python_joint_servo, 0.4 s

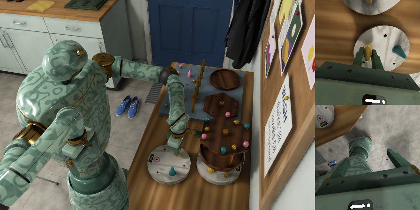R joints 137 56 -90 141 -89 115 -132, 274 -200 245, 0 0 -100, 0 -100 0, 110. L joints 89 22 -81 89 120 -117 104, 514 78 59, 0 0 -100, -3 -100 0, 24. Torso joints 295. Base. Camera 744 -541 1016, -32 63 -71, 91 41 -5
right.servo_j([2.399, 0.979, -1.562, 2.459, -1.555, 1.998, -2.300])
right.gripper.move(0.110)
left.servo_j([1.548, 0.377, -1.407, 1.558, 2.092, -2.048, 1.817])
left.gripper.move(0.024)
torso.move(0.295)
base.move(0.000, 0.000, 0.000)

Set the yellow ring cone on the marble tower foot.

left.servo_j([1.524, 0.375, -1.409, 1.554, 2.060, -2.031, 1.804])
left.gripper.move(0.000)
